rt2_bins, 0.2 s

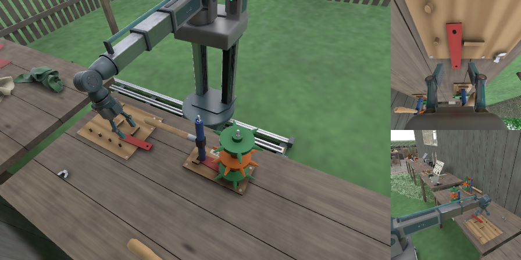R 815 95 840, -3 34 -94, -100 -7 0, 53. Base. Camera 1124 645 1465, -53 -38 -76, -51 86 -7

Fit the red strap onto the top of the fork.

0 128 132 117 128 128 128 113 128 128 128
